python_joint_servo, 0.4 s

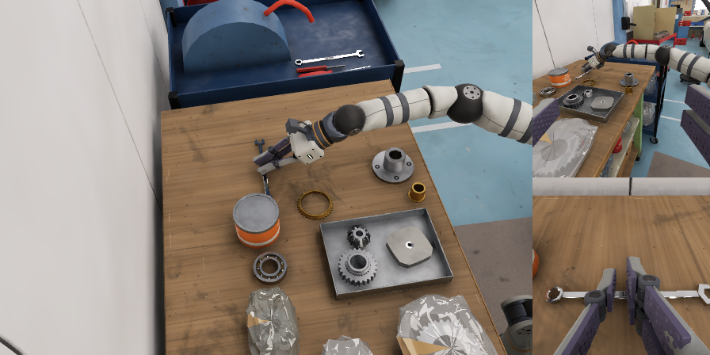R joints 129 37 77 46 85 35 17, 766 -370 885, 85 -3 -53, -3 -100 1, 11. L joints 143 99 110 136 -27 -44 152, 291 158 1081, 38 -91 -12, -92 -38 -4, 120. Torso joints 331. Camera 814 398 1840, -4 -61 -79, -99 14 -6
right.servo_j([2.253, 0.650, 1.348, 0.808, 1.489, 0.607, 0.304])
right.gripper.move(0.011)
left.servo_j([2.501, 1.728, 1.916, 2.382, -0.463, -0.765, 2.652])
left.gripper.move(0.120)
torso.move(0.331)

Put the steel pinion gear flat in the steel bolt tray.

right.servo_j([2.316, 0.665, 1.349, 0.840, 1.503, 0.694, 0.312])
right.gripper.move(0.023)
left.servo_j([2.502, 1.728, 1.917, 2.383, -0.464, -0.765, 2.653])
